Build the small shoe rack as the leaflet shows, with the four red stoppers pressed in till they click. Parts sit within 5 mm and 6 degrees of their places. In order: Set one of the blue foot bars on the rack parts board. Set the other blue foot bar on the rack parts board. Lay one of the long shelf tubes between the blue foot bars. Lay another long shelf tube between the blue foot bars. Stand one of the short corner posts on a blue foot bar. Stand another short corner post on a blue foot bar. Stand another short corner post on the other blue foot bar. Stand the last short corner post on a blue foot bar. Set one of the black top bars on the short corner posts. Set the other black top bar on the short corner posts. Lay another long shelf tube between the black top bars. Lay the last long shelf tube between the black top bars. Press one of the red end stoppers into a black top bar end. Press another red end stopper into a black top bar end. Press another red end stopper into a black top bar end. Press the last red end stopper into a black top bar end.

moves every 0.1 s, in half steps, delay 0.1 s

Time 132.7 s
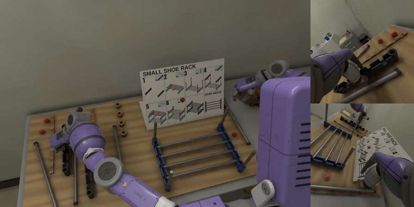C550 R605702427500600500400500508011t515528624i515565626m507543574r490540566e667667368 L404732376500600500597500525010t515471625i515435626m506457574r490460566e472673320

Lt500498499i500502499
Lt501491498i501507498m500500499r500500499
Lt501484496i502512496m500500497r500500497
Lt502481494i503516495
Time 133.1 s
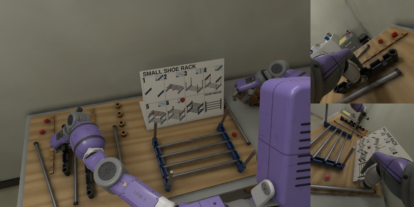C550 R605702427500600500400500508011t515528624i515565626m507543574r490540566e667667368 L404732376500600500597500525009t515470624i515437625m506456574r490460565e472673320

Lt501482494m500500497r500500497
L500496500i502517494m500500497r500500497
L500490500m500500497
L507478501500504500500m500500497r500499497e484486479
